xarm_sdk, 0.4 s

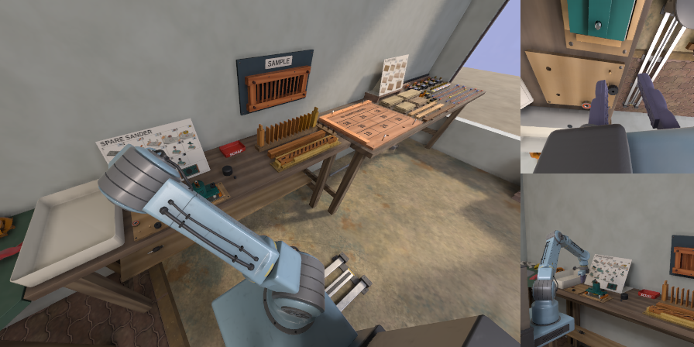R 592 220 107, 0 0 -100, -93 -37 1, 35. Base. Camera 10 141 686, 61 -38 -70, -53 -85 0
arm.set_servo_cartesian([592.0, 220.2, 107.3, 179.7, -0.1, -68.4])
arm.set_gripper_position(418)
base.move(0.0, 0.0, 0.0)

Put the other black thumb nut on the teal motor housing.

arm.set_servo_cartesian([577.9, 294.1, 66.8, 180.0, 0.5, -50.7])
